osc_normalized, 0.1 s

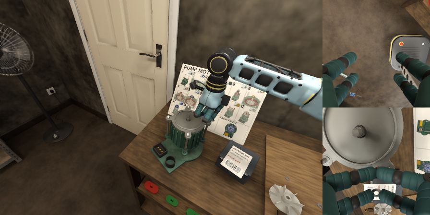R 490 -243 201, 0 0 -100, 60 -80 0, 0, tips 18 -6 108, 19 7 108, -19 11 109, -19 -11 109. L 303 400 241, 0 0 -100, 0 -100 0, 56, tips 19 36 131, 19 -36 131, -19 -37 131, -19 36 131. Base. Head -9 39. Camera 137 -13 569, 77 -12 -63, -16 -99 0

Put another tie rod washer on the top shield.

[0.062, 0.118, 0.015, 0.003, 0.005, 0.015, 1.00, 0.000, 0.000, 0.000, 0.000, 0.000, 0.000, 0.000, 0.000, 0.000, 0.000, 0.000, 0.000, 0.000, 0.000, 0.000, 0.000, 0.000, 0.000, -0.01, 0.000, 0.000, 0.000, 0.000, 0.000, 0.000, 0.000, 0.000, 0.000, 0.000, 0.000, 0.000, 0.000, 0.000, 0.000, 0.000, 0.000]
